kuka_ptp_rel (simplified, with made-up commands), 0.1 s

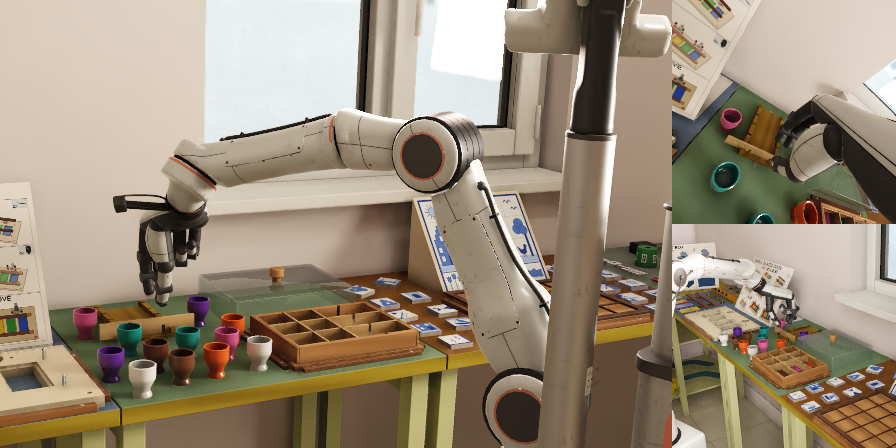R joints -11 21 84 -53 51 46, 777 55 868, 11 -7 -99, 89 -44 13, 26, tips 22 43 176, 33 90 178, 9 90 178, -14 57 94, -30 55 84. Torso joints 281. Base. Camera -564 1143 1382, 64 -74 -22, -75 -66 4

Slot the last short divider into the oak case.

PTP_REL {A1 0.41, A2 0.09, A3 1.11, A4 1.37, A5 -3.08, A6 -0.21}
GRIP(25.6)
